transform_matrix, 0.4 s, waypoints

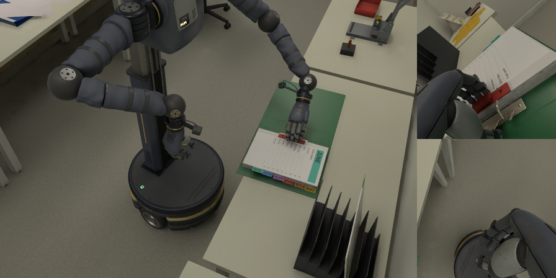R 353 -331 961, 13 60 -79, -17 -77 -62, 13, tips 15 33 124, 21 61 126, 4 61 126, -13 62 122, -27 63 109. L 564 103 783, 10 -23 -97, -18 95 -24, 58, tips 15 -11 125, 21 -83 126, 4 -83 126, -13 -84 122, -27 -81 111. Base. Camera 908 -1050 1990, -38 57 -73, 84 55 0
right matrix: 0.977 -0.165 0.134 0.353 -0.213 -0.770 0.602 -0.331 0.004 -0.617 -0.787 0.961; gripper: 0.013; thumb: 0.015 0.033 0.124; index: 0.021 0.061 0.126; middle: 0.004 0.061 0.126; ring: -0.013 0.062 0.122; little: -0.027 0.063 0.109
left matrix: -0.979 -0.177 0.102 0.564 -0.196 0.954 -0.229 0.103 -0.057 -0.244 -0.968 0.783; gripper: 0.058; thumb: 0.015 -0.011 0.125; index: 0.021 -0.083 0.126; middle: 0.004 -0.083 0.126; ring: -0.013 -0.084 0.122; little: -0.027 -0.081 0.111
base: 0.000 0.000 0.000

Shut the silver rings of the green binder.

right index: 0.021 0.060 0.125; ring: -0.013 0.061 0.122; little: -0.028 0.063 0.109
left matrix: -0.979 -0.180 0.099 0.564 -0.199 0.948 -0.248 0.101 -0.049 -0.262 -0.964 0.782; gripper: 0.049; thumb: 0.016 -0.019 0.124; index: 0.021 -0.080 0.125; middle: 0.004 -0.082 0.125; ring: -0.013 -0.081 0.121; little: -0.028 -0.082 0.109
